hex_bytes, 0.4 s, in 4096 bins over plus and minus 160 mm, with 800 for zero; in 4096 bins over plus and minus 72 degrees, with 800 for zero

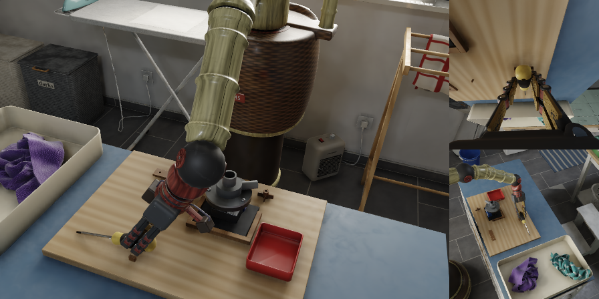R -152 688 622, -47 86 18, -35 0 -94, 32. Camera 759, 2 59 81, 100 -4 0

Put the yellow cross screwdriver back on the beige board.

8927F38AD7FC7FE7F99BE
